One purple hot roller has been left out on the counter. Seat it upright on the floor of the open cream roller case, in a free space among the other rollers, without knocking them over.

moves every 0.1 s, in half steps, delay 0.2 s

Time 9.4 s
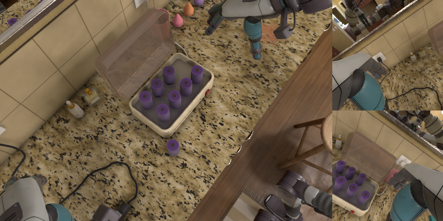C566 R533635357499600500423499563119t521486652i530630654m506630655e639610413 L443619253501600499578499437119t521514652i530370654m506370654e480632146

hold
R494504492500498500500t500503501i500497501m500496500
R484512479500494500500t500507501i500493501m500493500
R472522461500486500500t500510501i500490501m500490500
R461530446500476500500t500510500i500490500m500490500
R455534439500470500500t500510500i500491500m500490500
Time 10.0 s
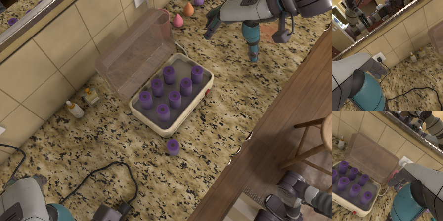C566 R530638353499600500420499560108t521494653i530621655m506623654e635611413 L443619252501600499578499437119t521514652i530370654m506370654e480632146

R454536437500468500500t500510500i500491500m500490500e449512499
R456534440498466501500t500510500i500490500m500489500e451514495
R459532443498464501500t500511500i500490500m500489500e458518497
R463530448498464501500t500505500i500497500m500495500
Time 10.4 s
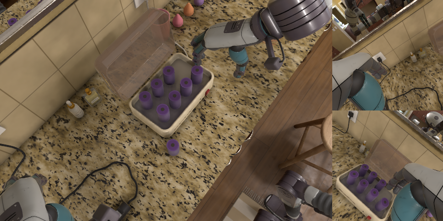C566 R522644342500600501410499543085t521505653i530611655m506611654e626612413 L443619253501600499578499437119t521514652i530370654m506370654e480632146

R463528448498466501500t500508500i500497500m500498500
R464528450498466501500t500499500i500499500m500498500
R463530448498464501500t500502500i500496500m500496500
R461530449497464500500t500499500i500500499m500499500
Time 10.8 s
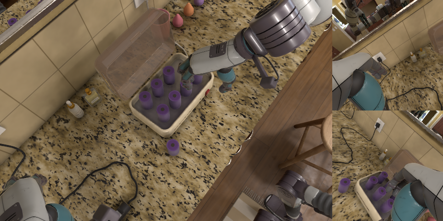C566 R514650331500600501402500519068t521515653i530604655m506604654e617616412 L443619253501600499578499437119t521514652i530370654m506370654e480632146

R461532449497466500500t501513499i500493499m500497499e454522490
R461534446498466501500t500501500i500498500m500498500
R460536445498466501500t500504500i500496500m500497500
R456540440498466501500t499496500i500501500m500500501
